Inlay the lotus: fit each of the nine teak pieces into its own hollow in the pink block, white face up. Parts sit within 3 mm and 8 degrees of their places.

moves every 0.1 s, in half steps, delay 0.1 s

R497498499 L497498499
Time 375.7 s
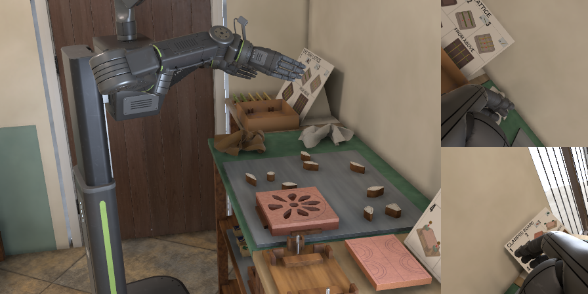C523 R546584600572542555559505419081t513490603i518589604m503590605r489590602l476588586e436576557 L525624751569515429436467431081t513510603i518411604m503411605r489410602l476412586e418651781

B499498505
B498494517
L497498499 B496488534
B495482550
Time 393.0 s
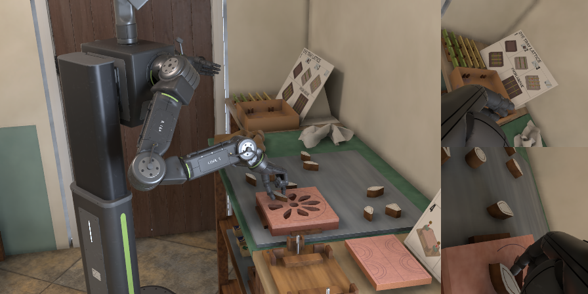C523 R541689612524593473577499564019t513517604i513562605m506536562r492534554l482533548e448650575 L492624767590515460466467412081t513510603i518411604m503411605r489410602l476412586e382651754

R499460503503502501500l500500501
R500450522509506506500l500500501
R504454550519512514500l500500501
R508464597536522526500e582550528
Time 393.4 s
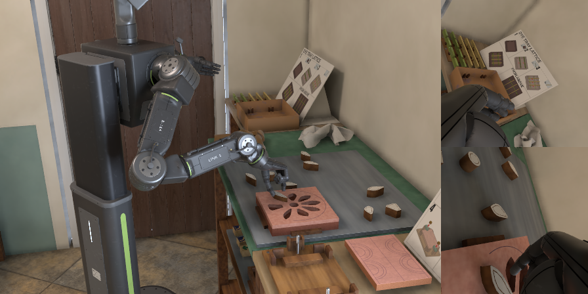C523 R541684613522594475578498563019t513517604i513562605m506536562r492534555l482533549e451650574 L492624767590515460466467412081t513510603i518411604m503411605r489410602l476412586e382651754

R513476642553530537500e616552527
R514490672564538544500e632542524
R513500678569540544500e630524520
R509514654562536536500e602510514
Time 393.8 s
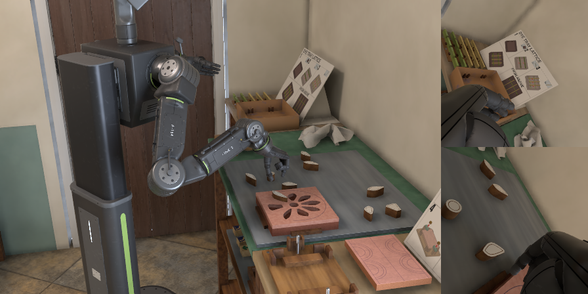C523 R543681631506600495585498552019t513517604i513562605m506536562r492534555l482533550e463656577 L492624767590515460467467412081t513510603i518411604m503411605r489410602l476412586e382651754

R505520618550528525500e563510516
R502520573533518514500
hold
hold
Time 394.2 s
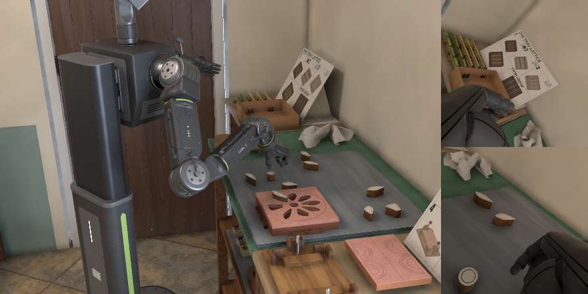C523 R544683653491597523593500536019t513517604i513562605m506536562r492534555l482533550e476658580 L493624767590515460467467412081t513510603i518411604m503411605r489410602l476412586e382651754

hold
R498500501
hold
R497502502500502500500t500497500i500503500
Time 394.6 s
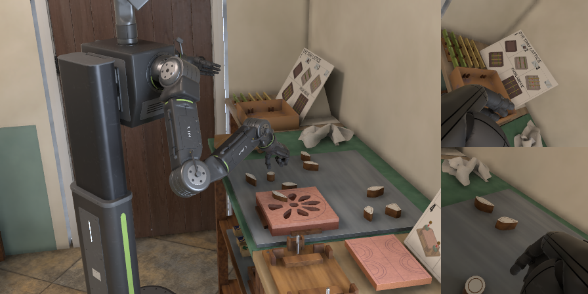C523 R544684655490596526594500535019t513517604i513562605m506536562r492534555l482533550e476659581 L492624767590515460467467412081t513510603i518411604m503411605r489410602l476412586e382651754

R490518518500510500500
R484536534500522500500t500497500i500503500
R481550544500526500500
R481554544500526500500
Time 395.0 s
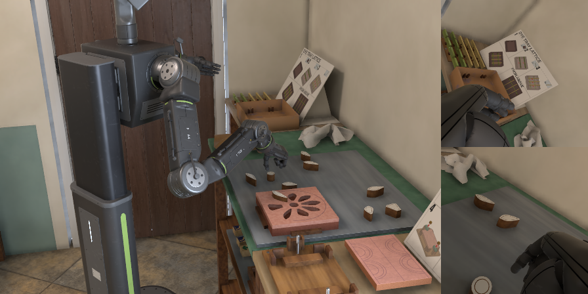C523 R543687658492596527596500529024t512514604i513565605m506536562r492534555l482533550e475661583 L492624767590515460467467412081t513510603i518411604m503411605r489410602l476412586e382651754

R486546533500518500500
R491536520
R495522508
R497512502
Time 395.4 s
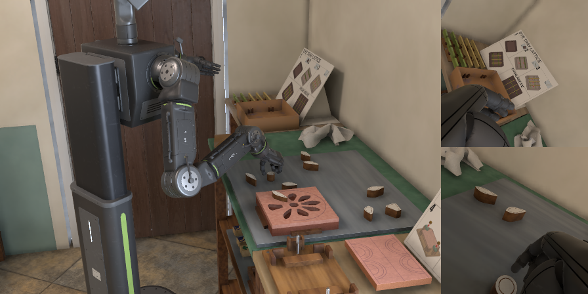C523 R541694663494596528598500520024t512514604i513565605m506536562r492534555l482533550e469666592 L492624768590515460467467412081t513510603i518411604m503411605r489410602l476412586e382651754

hold
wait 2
Rt500504500i500497500
Rt500509500i500491500
Rt500509500i500490500
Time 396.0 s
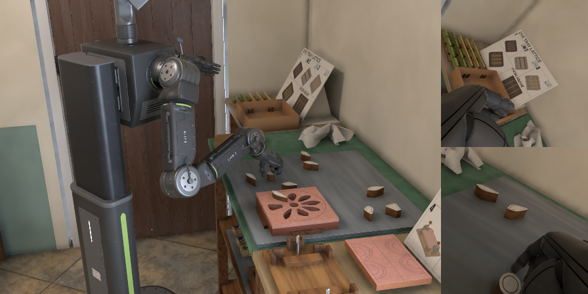C523 R541695663494596527598500520024t513514605i513565605m506536562r492534555l482533550e469667592 L492624767590515460466467412081t513510603i518411604m503411605r489410602l476412586e382651754

Rt500505499i500495499
Rt500499500i500499500
Rt500504499i500495499
Rt501509498i501490498m500500498r500500498l501500498
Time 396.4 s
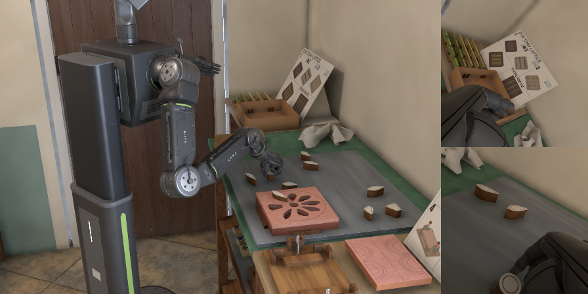C523 R541695663494596527598500520014t513521604i513558605m506536562r492534555l482533550e469667592 L492624767590515460466467412081t513510603i518411604m503411605r489410602l476412586e382651754

Rt501512497i502488497m500500497
R499494498r500500498
R499474498m500500497r500500498l500500498
R499450496i501489497m500500497r500500498
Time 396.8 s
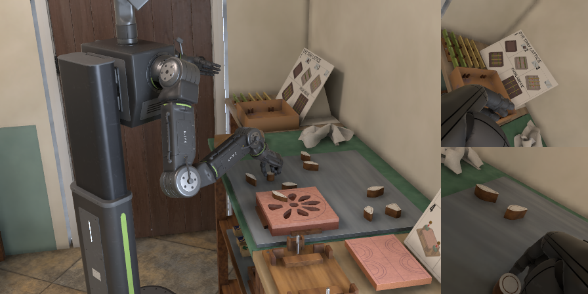C523 R541695663494596527598500520012t513522604i513556605m506536559r492534553l483533548e469667592 L492624767590515460466467412081t513510603i518411604m503411605r489410602l476412586e382651754

R503428479500502500500r499500498l500500498
R507418455497506499500m500500497r499500498l500500498e534474457
R514428412496510501500e539438406
R520446377494512499500m500500498r500500498l500501498e519416383
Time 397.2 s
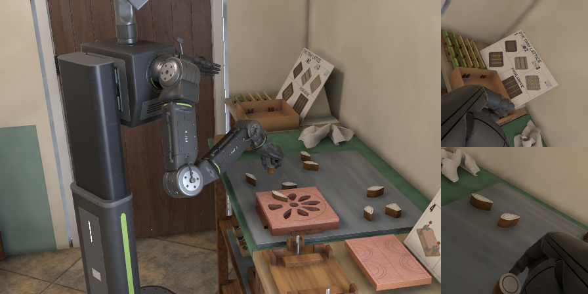C523 R541686661495596528598500518012t513522604i513556605m506536556r492534551l482533546e471665590 L492624768590515460466467412081t513510603i518411604m503411605r489410602l476412586e382651754

R526466349493514500500e486412387
R528478338492516498500m500501498r500501498l500501498e457420409
R530486333492518498500e441436436
R530492330492518498500e436448453
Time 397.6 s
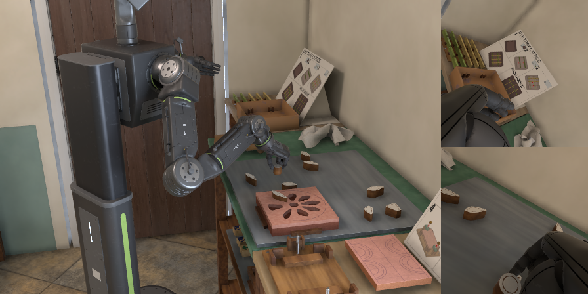C523 R545680641497597525599500512012t513522604i513556605m506537554r492534549l482534544e471653574 L492624767590515460466467412081t513510603i518411604m503411605r489410602l476412586e382651754

R529498328490518499500
R530502333490518499500r500501499l500501500e448468479
R524508358492516498500e457490497
R517514391494512499500e468502506
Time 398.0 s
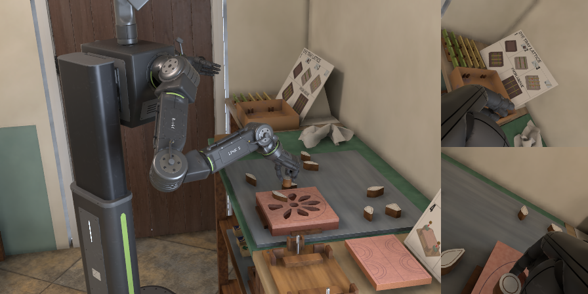C523 R550679612499598520600500501012t513522604i513556605m506537553r491535548l482535543e461645567 L492624767590515460466467412081t513510603i518411604m503411605r489410602l476412586e382651755

R509524432
R503530465
R500530486497502499500
R499526496
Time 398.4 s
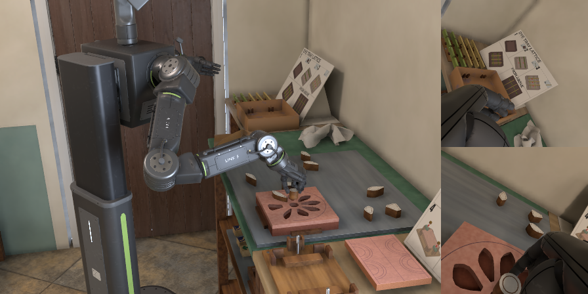C523 R552682601500598519600500498012t513522604i513556605m506537553r492536547l481535543e458646568 L492624767590515460466467412081t513510603i518411604m503411605r489410602l476412586e382651755

hold
hold
hold
hold
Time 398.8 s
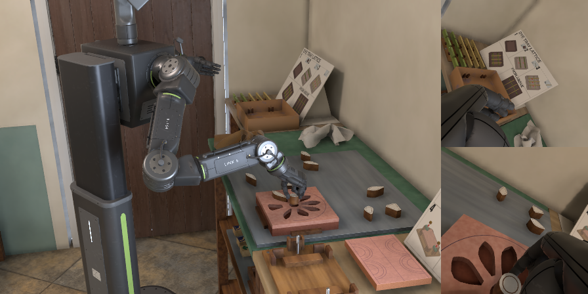C523 R552685601501598518600500497012t513522604i513556605m506537553r492536547l481535543e458647569 L492624767590515460466467412081t513510603i518411604m503411605r489410602l476412586e382651755

hold
R499500498
R499502498
R499504498500502500500
R499508498
R498508501
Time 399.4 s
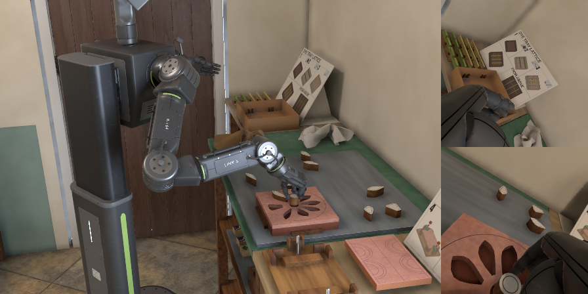C523 R553686601501598518600500497012t513522604i513556605m506537553r492536547l481535543e458647569 L492624767590515460466467412081t513510603i518411604m503411605r489410602l476412586e382651755

R498508501
R498508501503500501500
R499510498509500499500
R498512497514500500500
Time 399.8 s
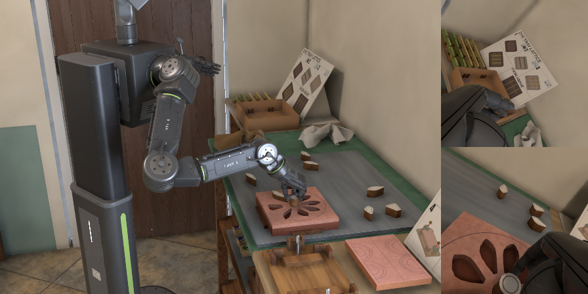C523 R553687601501598519600500496012t513522604i513556605m506537553r492536547l481535543e458648569 L492624767590515460467467412081t513510603i518411604m503411605r489410602l476412586e382651755

R498512494519500500500
R497510492516500499500
R498506494
hold
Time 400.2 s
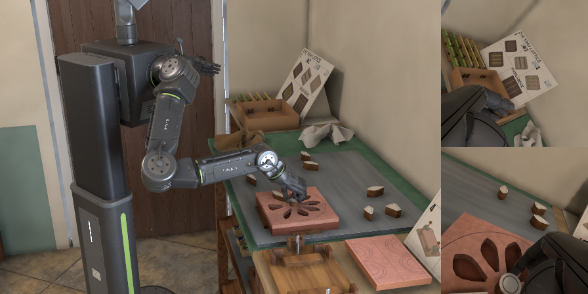C523 R552689601501596527600500496012t513522604i512556605m506537553r492536547l481535543e456647570 L492624767590515460466467412081t513510603i518411604m503411605r489410602l476412586e382651755

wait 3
Rt500505499i501494499
Rt499500500i500500501
Rt500499500i500501500
Rt500499500i500502500
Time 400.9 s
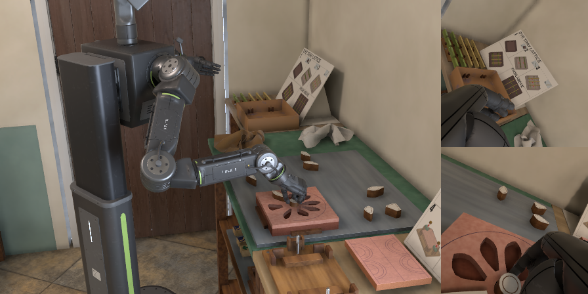C523 R552689601501596528600500496014t512521604i512557606m506537553r492536547l481535543e456647570 L492624767590515460466467412081t513510603i518411604m503411605r489410602l476412586e382651755

Rt500498500i500502499
Rt500497500i500503500
Rt500493500i500507500m500499503r500500501l501498502
Rt500494500m500500505r500498505l500499502
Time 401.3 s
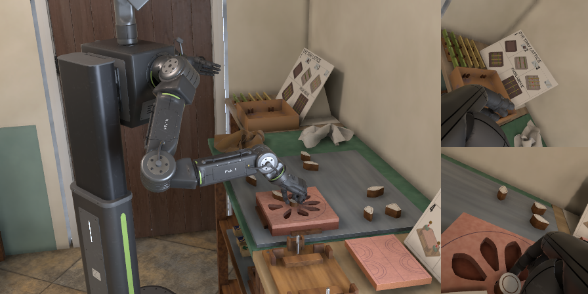C523 R553689601501596528600500496017t512519604i512559605m506537553r492536547l481535543e456647570 L492624767590515460467467412081t513510603i518411604m503411605r489410602l476412586e382651755

Rm500500505l500498504
Rm500500505r500499503
Rm499500505r500500502l500500501
Rr500500502l501500501
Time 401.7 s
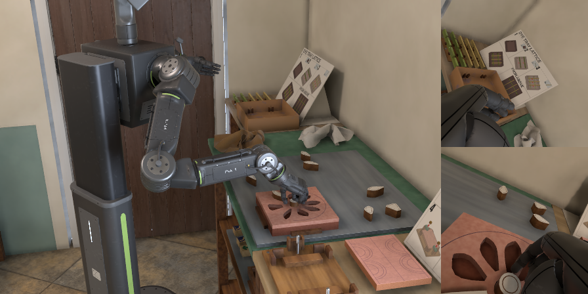C523 R553689601501596528600500496025t512513604i512565605m506537559r492534552l481533547e456647570 L492624767590515460466467412081t513510603i518411604m503411605r489410602l476412586e382651755

R497488499r500499502l501500501
R497468499m500500501r500500502
R509452499502506499500r500500502l500500501
R528450496502514499500l500500501
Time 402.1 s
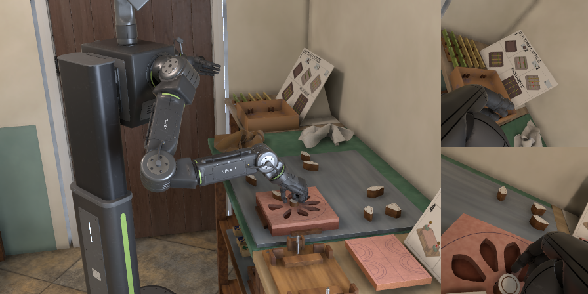C523 R553687601501596528600500496026t512513604i513566605m505537562r492533554l482533548e457647569 L492624767590515460466467412081t513510603i518411604m503411605r489410602l476412586e382651755

R563460490504532499500l500500501
R603472486504554499500l500500501
R638482482506572498500l500500501
R661488479508584497500
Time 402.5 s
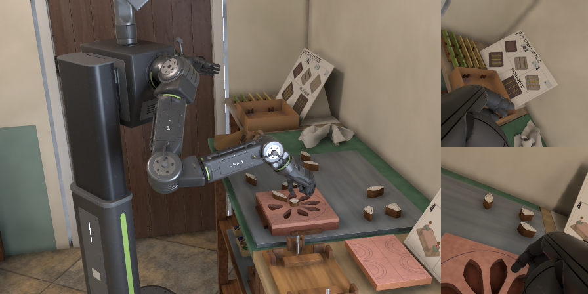C523 R563681599506595530598500479026t512513604i513566605m505537562r492534555l482533549e468651572 L492624767590515460467467412081t513510603i518411604m503411605r489410602l476412586e382651755

R669492478507590496500
R673496476506592494500
R671498477505592492500
R669502478503592491500e669490598
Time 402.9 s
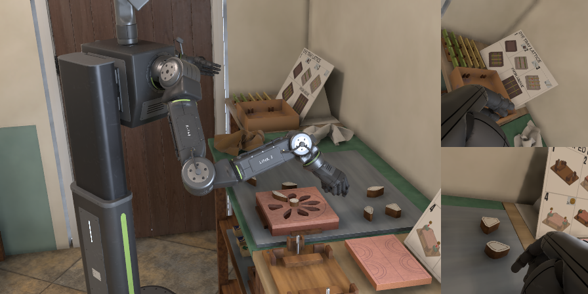C523 R589681596520594528579502438026t512513604i513566605m505537562r492534555l482533549e492658584 L493624767590515460467467412081t513510603i518411604m503411605r489410602l476412586e382651755

R653508482502582492500e652474594
R623516484500568493500e624468581
R582516487498548494500
R545512492
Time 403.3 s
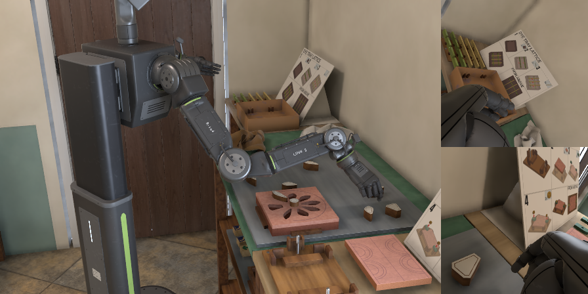C523 R612683593532593519547502412026t512513604i513566605m505537562r492534555l482533549e513654597 L493624767590515460467467412081t513510603i518411604m503411605r489410602l476412586e382651755

hold
hold
hold
hold
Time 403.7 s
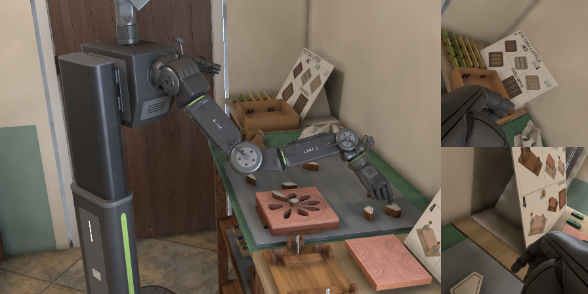C523 R616684592535592516539500408026t512513604i513566605m505537562r492534555l482533549e516653599 L492624767590515460467467412081t513510603i518411604m503411605r489410602l476412586e382651755

hold
R510504505t500495500i500505500
R524512511t500493500i500507500
R539524520
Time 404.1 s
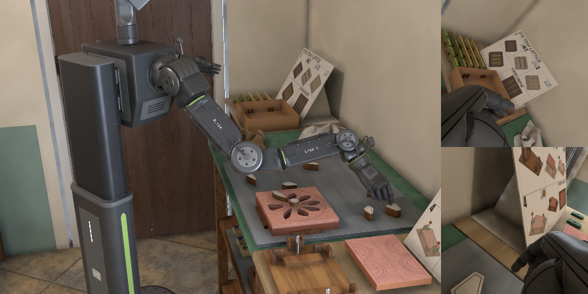C523 R617684593535592515539500408029t512511604i512568606m505537562r492534555l482533549e516653599 L492624767590515460467467412081t513510603i518411604m503411605r489410602l476412586e382651755

R549534523
R544542524
R535546518
R519540511
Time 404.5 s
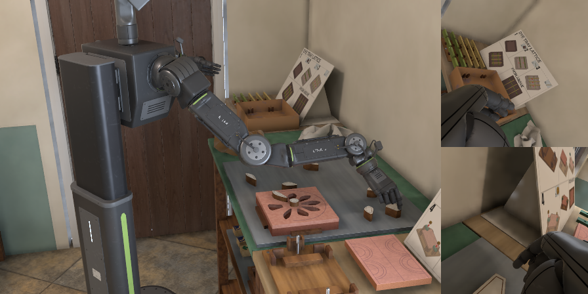C523 R624690596535592515539500408036t512506604i512572605m505537562r492534555l482533549e522649605 L493624767590515460467467412081t513510603i518411604m503411605r489410602l476412586e382651755

R509532506
R501520502
hold
hold
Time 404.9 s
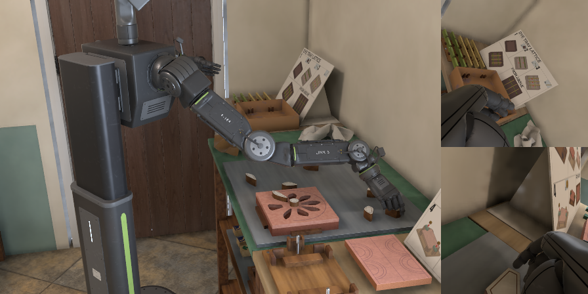C523 R626695597535592515539500408036t512506604i512572605m505537562r492534555l482533549e525648609 L493624767590515460467467412081t513510603i518411604m503411605r489410602l476412586e382651755

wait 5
R496496501
hold
R496496501500502500500
hold
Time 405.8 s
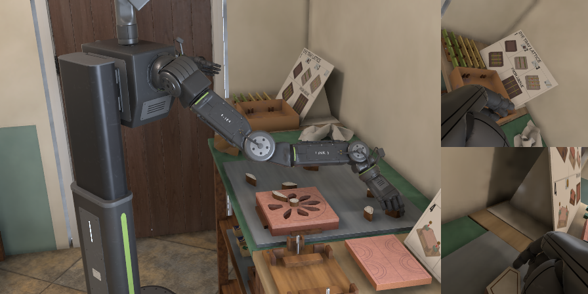C523 R626695597535592515540500408036t512506604i512572605m505537562r492534555l482533549e525648609 L493624767590515460467467412081t513510603i518411604m503411605r489410602l476412586e382651755

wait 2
Rt500504500i500498500
Rt500510500i500492500
Rt500512500i500489500
Rt500503500i500498500
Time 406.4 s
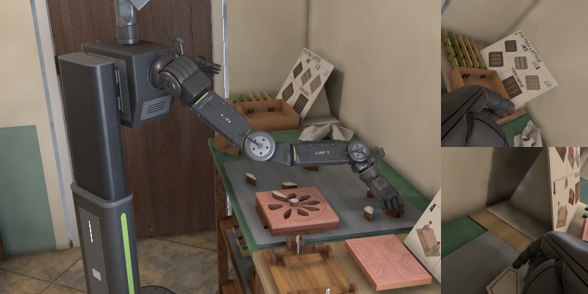C523 R626695597535592515539500408031t512510604i512570606m505537562r492534555l482533549e525648609 L493624767590515460467467412081t513510603i518411604m503411605r489410602l476412586e382651755

Rt501506499i501495499m500500498r500500499l501500499
Rt501511498i501490498m500500497r500500497l501500498
R498494501
R498472501t501511499i501489499m500500497l500500498
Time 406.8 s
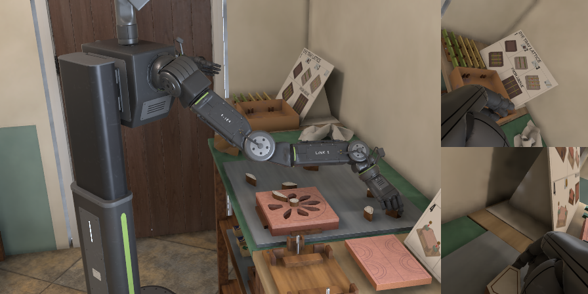C523 R626695597535592515539500408023t513515604i513565605m505537560r492534554l482533548e525648609 L493624767590515460467467412081t513510603i518411604m503411605r489410602l476412586e382651755

R496448501499498498500m500500497r500500498l500500498
R478424500500492500500r500500498
R454414499500480500500i501489498m500500497r500500498l500500498
R413424499499464503500
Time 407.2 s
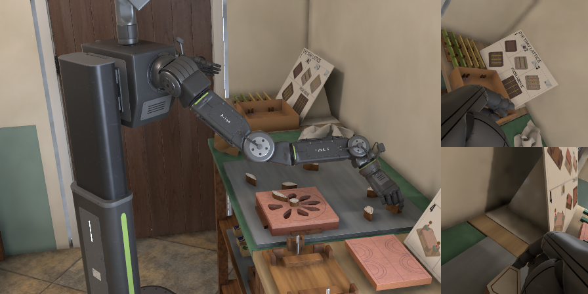C523 R626690597535592515540500408023t513515604i513565605m505537557r492533552l482533546e524648607 L493624767590515460467467412081t513510603i518411604m503411605r489410602l476412586e382651755

R377442499499446503500m500500498r500500498l500501498e383544397
R347464499498434504500m500500498r500500498e357540390
R332476499498428504500e344528392
R328484500496424505500
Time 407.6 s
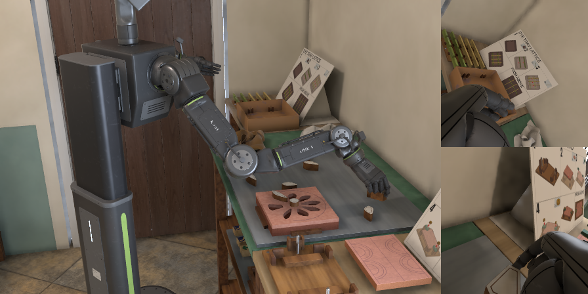C523 R611680597531593522559500419023t513515605i513565605m505537555r492533549l482534544e509655594 L493624767590515460466467412081t513510603i518411604m503411605r489410602l476412586e382651755

R326490501496424505500t501512498m500501499r500501499l500501499
R326492501495424503500
R326496501495424503500
R326496501495424503500
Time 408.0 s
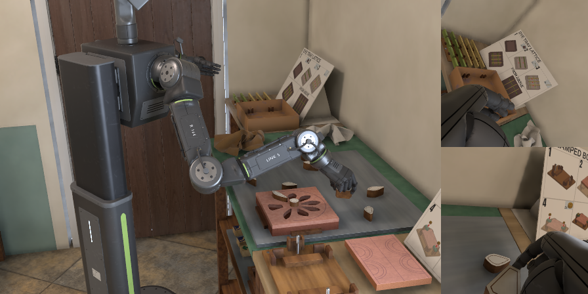C523 R582679598517594530588499452024t513515605i513565605m505538553r492534548l482535543e479656577 L492624767590515460466467412081t513510603i518411604m503411605r489410602l476412586e382651754

R328498500497424502500r500501499
R330498499497424502500e350446464
R335500500497428502500e360468498
R361504500498438501500e386482515
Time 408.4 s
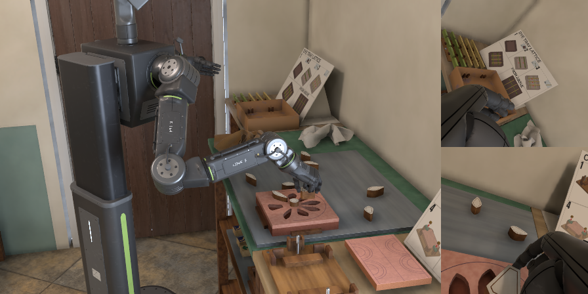C523 R559679598505595531599499485024t513515605i513565605m505538553r492535547l482535543e461650571 L492624767590515460466467412081t513510603i518411604m503411605r489410602l476412586e382651754

R394510502498452501500
R435520502500470500500r499501499
R467530500
R487532499
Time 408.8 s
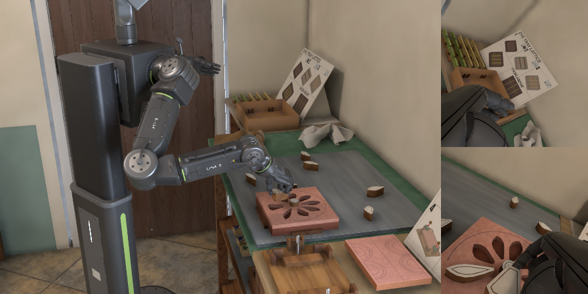C523 R539681598496596529599500514024t513515605i513565605m505538553r492536547l482535543e444647573 L492624767590515460466467412081t513510603i518411604m503411605r489410602l476412586e382651755

R494526499
R497516499501498502500
hold
hold
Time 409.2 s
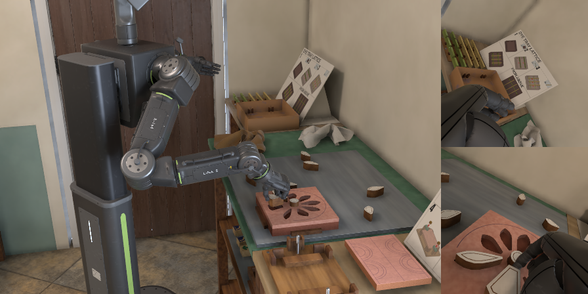C523 R538685598495595530599500516024t513515605i513565605m505538553r491536547l482535543e444648574 L492624767590515460466467412081t513510603i518411604m503411605r489410602l476412586e382651755

hold
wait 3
R499502498
hold
hold
